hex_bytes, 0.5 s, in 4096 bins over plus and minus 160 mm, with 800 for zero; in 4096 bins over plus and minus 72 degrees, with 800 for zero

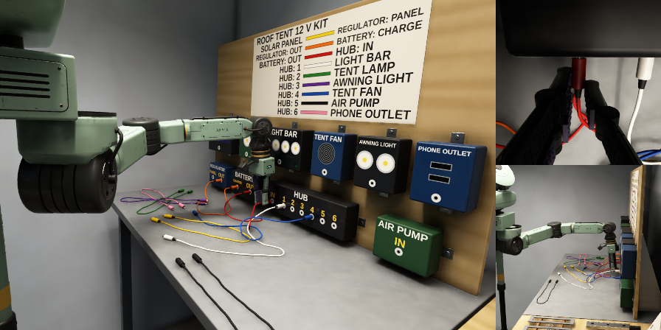R 64 283 999, 10 99 6, 57 -1 -82, 12. Base. Camera 350, 1 16 99, 100 -5 0

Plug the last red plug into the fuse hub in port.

89E80880F80A8327FFFFF800800800
